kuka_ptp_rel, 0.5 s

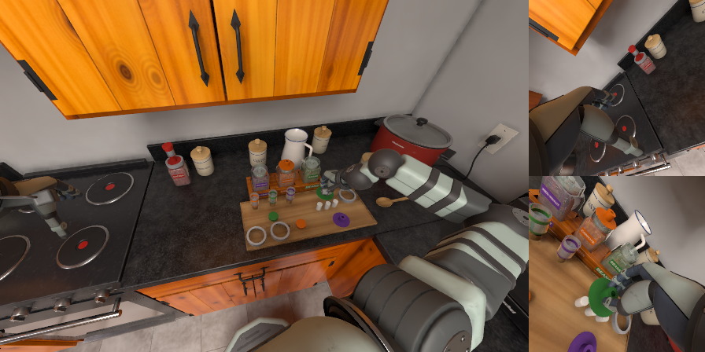R joints 144 96 43 124 71 28 -48, 412 -427 136, 1 0 -100, 95 -32 1, 16, tips 13 26 105, 20 53 105, 5 55 106, -8 34 50. L joints 170 35 31 119 47 -16 -19, 472 230 350, 0 0 -100, -100 0 0, 81, tips 13 10 103, 18 -89 104, 3 -89 105, -11 -90 102. Torso joints 825. Base. Camera 125 -36 669, 62 -29 -73, -43 -90 0

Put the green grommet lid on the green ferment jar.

R: PTP_REL {A1 -6.65, A2 -23.02, A3 -2.42, A4 -24.98, A5 -14.90, A6 -14.96, A7 -1.95}
R: GRIP(1.0)
R: SET_thumb({thumb_x -1.1, thumb_y 0.0, thumb_z 0.6})
R: SET_ring({ring_x 0.0, ring_y 1.9, ring_z -2.4})
